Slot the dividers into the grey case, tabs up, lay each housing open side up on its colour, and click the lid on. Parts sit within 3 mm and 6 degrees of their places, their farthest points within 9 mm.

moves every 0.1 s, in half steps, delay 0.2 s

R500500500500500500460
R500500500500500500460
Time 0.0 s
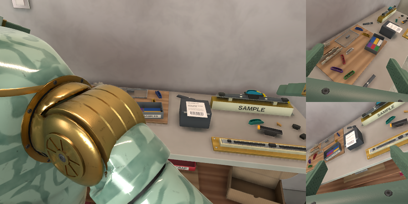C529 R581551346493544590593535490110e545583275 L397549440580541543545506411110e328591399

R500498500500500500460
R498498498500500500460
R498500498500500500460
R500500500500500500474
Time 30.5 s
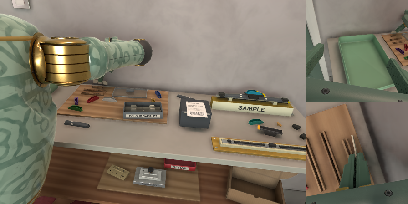C529 R439615511464591523526487596001e494555437 L304549435543541581587506451110e270591362

R576486420492548500500
R580496416490550502500
R580498416490550502500
R580498418494550502500
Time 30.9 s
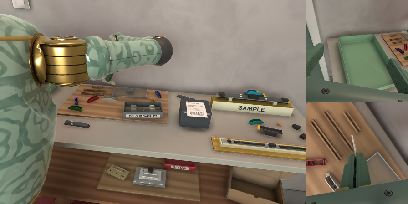C529 R455611495473592528556491582001e511550422 L304549435543541581587506451110e270591362

R578498418496550502500
R578500416496550502500
R580500416496552504500
R580498418498552506500
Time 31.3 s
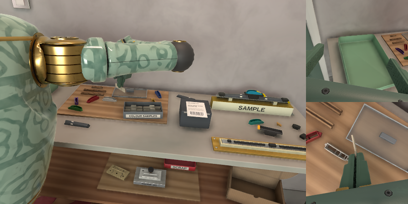C529 R472610478483592534583494556001e524548403 L304549435543541581587506451110e270591362

R580500418500550506500
R576502422500548504500
R568504430502542504500
R548512450502530504500
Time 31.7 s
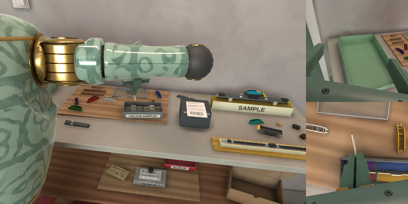C529 R489610461493592539598498522001e530544380 L304549435543541581587506451110e270591362

R528518468500520504500
R514512486
hold
hold
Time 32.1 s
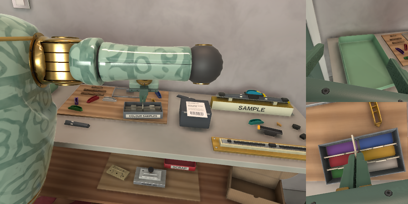C529 R496613453497591541600500506001e531542370 L304549435542541581587506451110e270591362

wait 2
R500506500
R500512500
R500514498
R500512498
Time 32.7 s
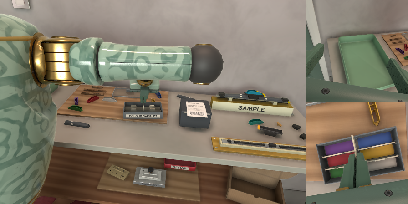C529 R496614453497591541600500506001e531542371 L304549435542541581587506451110e270591362

R500512500
R500512500
R500514498
R500512498
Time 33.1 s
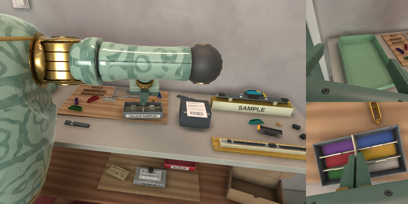C529 R496616453497591541600500506001e531542372 L304549435542541581587506451110e270591362

R500508500
hold
hold
hold
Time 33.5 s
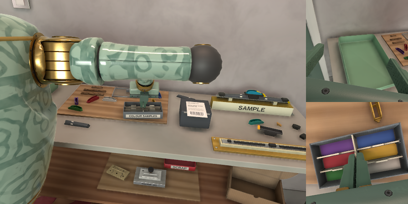C529 R496618453497591541600500506001e531542372 L304549435542541581587506451110e270591362

R500504498500500498500
R500508498
R500514500500500498500
R500518500
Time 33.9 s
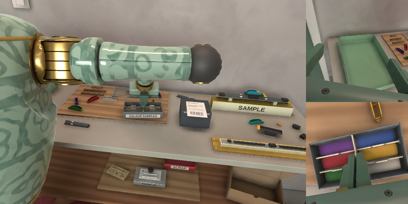C529 R496619453498591541600499506001e531543373 L304549435542541581587506451110e270591362

R500518498
R500516498
R500512500
R500516498
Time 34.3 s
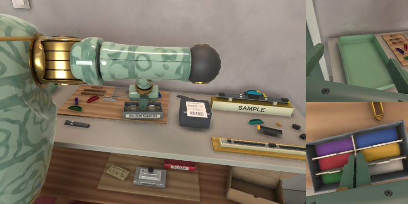C529 R496622453499591542600499506001e531543374 L304549435542541581587506451110e270591362

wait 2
R500510498
R500504498
R500502498
R500500498500500500510
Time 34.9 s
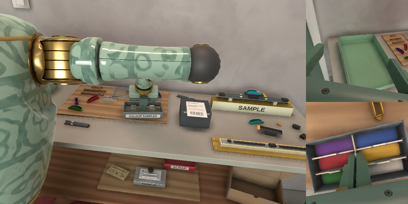C529 R496622453499591542600498506001e531543374 L304549435543541581587506451110e270591362

R500500500500500500508
R500500500
hold
R500494500
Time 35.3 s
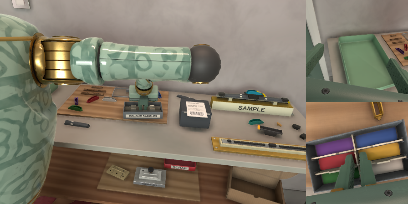C529 R496622453499591542600499506009e531543374 L304549435542541581587506451110e270591362

R500476500
R504458504500500500512
R522450526498498500500
R538454552494494500500
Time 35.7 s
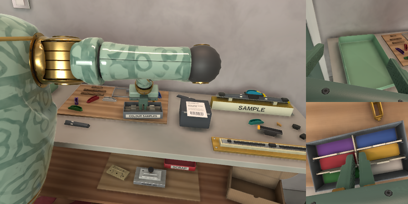C529 R496619453499591541600499506009e531542372 L304549435542541581587506451110e270591362

R548476568494490500500
R550500568494490500500
R538516548
R520522524498498498500
